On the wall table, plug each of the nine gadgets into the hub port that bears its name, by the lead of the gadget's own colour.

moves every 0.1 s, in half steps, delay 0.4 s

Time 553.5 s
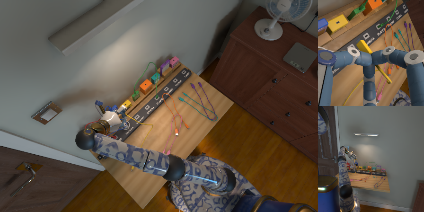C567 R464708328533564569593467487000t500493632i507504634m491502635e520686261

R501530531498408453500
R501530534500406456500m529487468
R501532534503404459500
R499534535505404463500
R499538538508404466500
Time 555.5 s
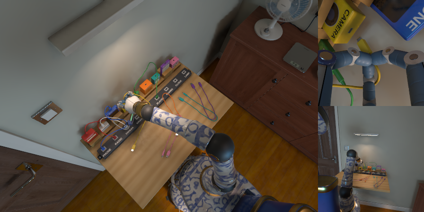C567 R459734353442562553445422531000t500493632i506504634m491501635e557665277

R500500500501500499500
R500506492505494486500e502502507
R500514486509488476500
R500516492510492481500e499506513
R498518496504496493500e497504511
R499514504e497504509
R499508507
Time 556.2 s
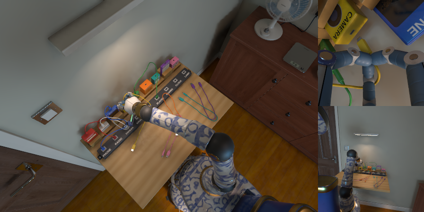C567 R459736352445565553438426526000t500493632i506504634m490501635e557666278

R497504509
R499502507
R499504504
R500506500
R500508500
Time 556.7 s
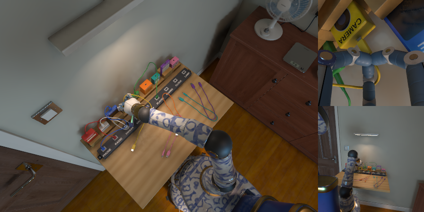C567 R458739352447566553435428524000t500493632i506504634m490501635e556667280

R501508499
hold
hold
Rt500518484
hold
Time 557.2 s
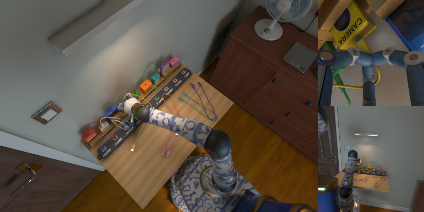C567 R458739353446566553435428524000t500494632i506504634m490501635e556667280

hold
R499512499m530487467
R498516496
R498516496i473483469
hold
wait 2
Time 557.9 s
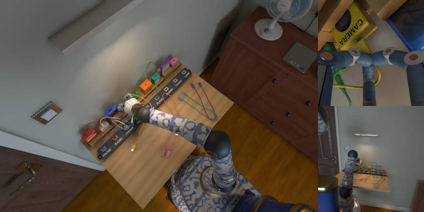C567 R458740352446565553435428524000t500494632i506504634m490501635e556667280

R500502500
R499494499
hold
hold
hold
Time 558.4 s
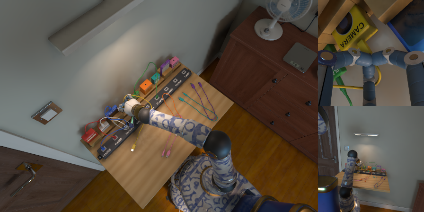C567 R458740352446566553435428524000t500494632i506504634m490501635e555667280

hold
hold
R501496501
hold
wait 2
R497504500
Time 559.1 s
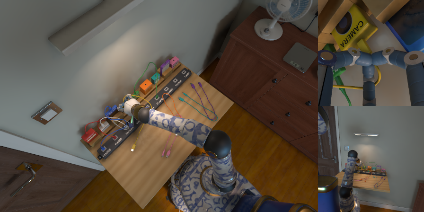C567 R458740352447566553435428524000t500494632i506504634m490501635e556667280

R496510502
R497512503
R500512500
R500514500
hold
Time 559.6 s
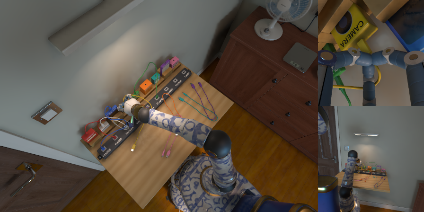C567 R458740352447566553435428524000t500494632i506504634m490501635e556667280

hold
R500502500
R500494500
R499492499t500518483
hold
hold
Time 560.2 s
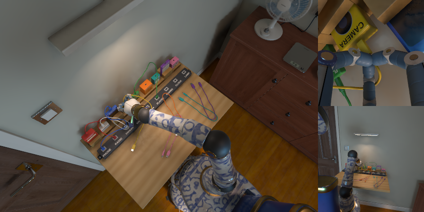C567 R458741352446565553435428524000t500494632i506505634m490502635e555667280

hold
R500502500t500518484m530487468
Rt500509490i482488480m521491478
R500502500t500493498i502500494m502502492
R503498497t500480500i517509498m487511497
R514488480t500478502i520512499m483513498
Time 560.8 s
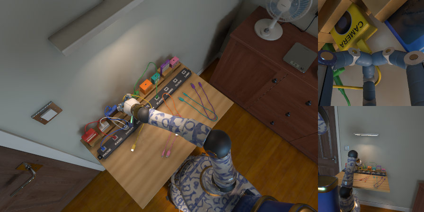C567 R458740352447566553435428524000t500494632i506504634m490501635e556667280

R526476458496502499500t500483503i519511502m483515501
R531474430482512496500t500493501i513508501m490508501
R531480410463524492500t500499500i504502501m498503501
R528490396449534487500i499500501m501499501e521492492
R523500395442540486500e507502513
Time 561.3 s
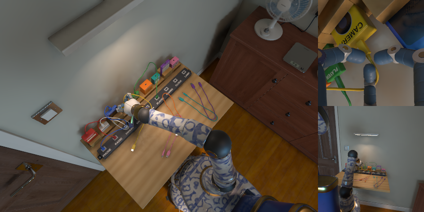C567 R460739349447566553435428524030t500475632i519511631m480510632e559665277

R518510401443546481500i498499500
R515516401444548477500
R512526401447550474500e461522538
R512534406453550471500e460530553
R511542419461544474500e460534556
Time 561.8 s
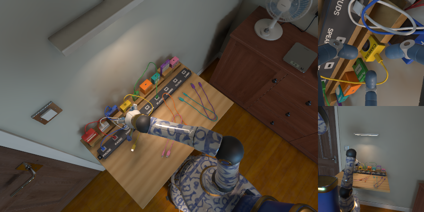C567 R467736325465586536442450564041t500472633i525515633m475514633e562663275

R509548433471536478500e464536552
R505546455481524485500e474532544
R502538474490512490500e484524534
R501522490496504496500
hold
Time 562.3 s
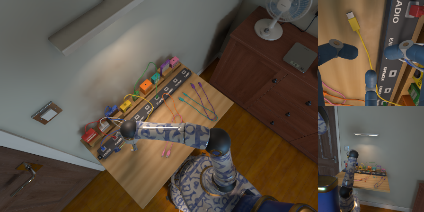C567 R471745301494600507471492595040t500472633i525515633m476514633e553670286

hold
hold
R496502510500484503500t500505500i496497500m505498500e502510518
R492508517502466504500e504518534
R490516519504440507500i496497500m505497500
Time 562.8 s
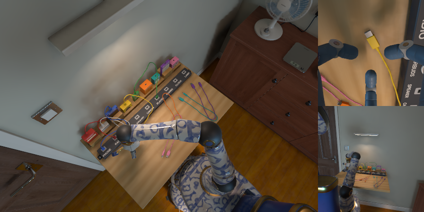C567 R472752295500600500479500598040t500472633i525515633m476514633e551673290

R493520513507420507500t500503500i496498500m504497500
R497522509510416507500t500503500i496498500
R499524507509426505500t500503500
R497526503506448506500t500501499i497498498m504498498
R499526501503470503500t500506496i490494494m511494493
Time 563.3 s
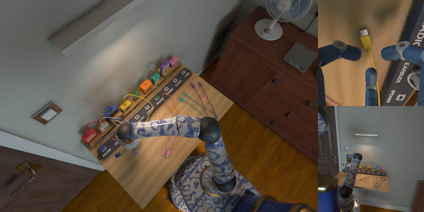C567 R470755299496600503442495582030t500477633i520512633m481511633e552677297

R501526501501488501500t500501499i497499499m503499499
R501528501500496500500t500500501i502501502m497502502
R501522501
R504512498
R517508491
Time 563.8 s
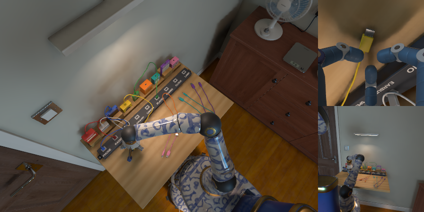C567 R469762300491599505415490551014t500482630i512507629m489507629e554680302

R531508482t500497504
R540506475t500495505
R539500477
R524484487t500499500
R506476500t500501499
